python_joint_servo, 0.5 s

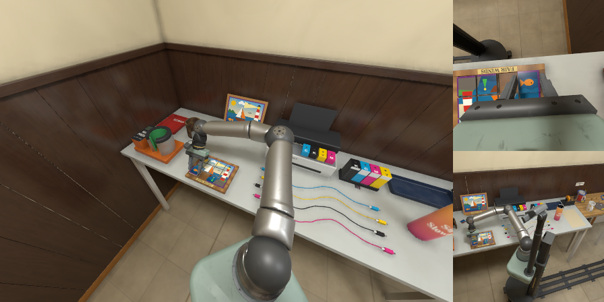R joints 42 74 78 93 -45 77 -92, 529 100 47, -33 36 -87, 73 68 1, 47. Torso joints 523. Base. Head -21 45. Camera 8 121 677, 66 -25 -71, -36 -93 0
arm.servo_j([0.733, 1.299, 1.365, 1.628, -0.783, 1.339, -1.606])
arm.gripper.move(0.047)
torso.move(0.523)
base.move(0.000, 0.000, 0.000)
head.move(-0.367, 0.788)

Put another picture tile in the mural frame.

arm.servo_j([0.728, 1.314, 1.347, 1.630, -0.796, 1.319, -1.611])
arm.gripper.move(0.038)
